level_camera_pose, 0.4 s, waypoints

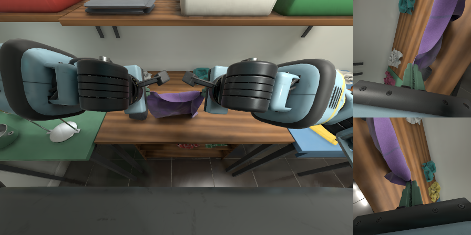R 97 274 300, -8 69 72, 8 -71 70, 2. L -102 272 300, 6 69 72, 8 71 -70, 2. Base. Head 0 54. Camera 1270, 0 81 58, 100 0 0
R524568325492569572508429570002 L474568325506569572508571430002 B500500500 E500500

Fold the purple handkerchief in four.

R526555325492559580510421560000 L474554325507559580512579440000
